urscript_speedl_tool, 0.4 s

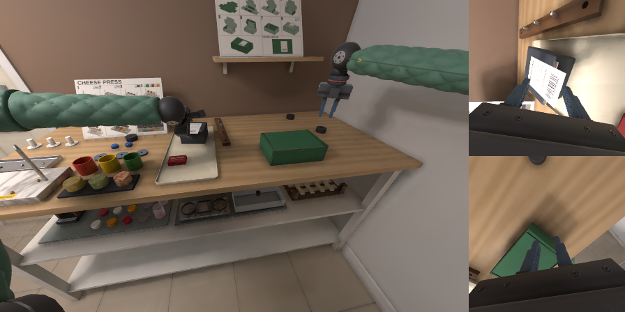R 393 234 654, 0 100 0, 90 0 -44, 28. L -204 300 657, 0 64 77, 0 77 -64, 66. Base. Camera 1237, 0 57 82, 100 0 0

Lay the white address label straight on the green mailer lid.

speedl(in_tool([0.000, 0.000, 0.000, 0.00, 0.00, 0.00]), a=5) # right
rq_move(190) # right
speedl(in_tool([0.002, -0.002, -0.009, 0.01, 0.01, 0.00]), a=5) # left
rq_move(129) # left
set_base([0.000, 0.000, 0.000])
